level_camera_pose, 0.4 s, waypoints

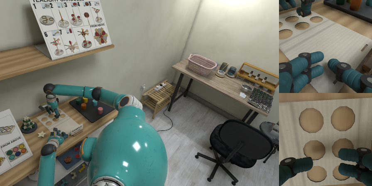R -443 971 892, -3 100 3, -80 -4 60, 33, tips 0 -25 130, 12 25 130, -12 25 130. L -348 984 752, -8 48 87, 100 2 9, 5, tips 0 12 145, 12 -11 147, -12 -10 146. Base. Camera 1807, 11 60 79, 98 -17 0
R389743473497600503420496560033t500500500i500500500m500500500 L413746438492548587600502509005t500500500i500500500m500500500 B500500500

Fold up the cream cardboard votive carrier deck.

R388750474500600500420500560034 L413748438492550586600500509008i500500501m500497502
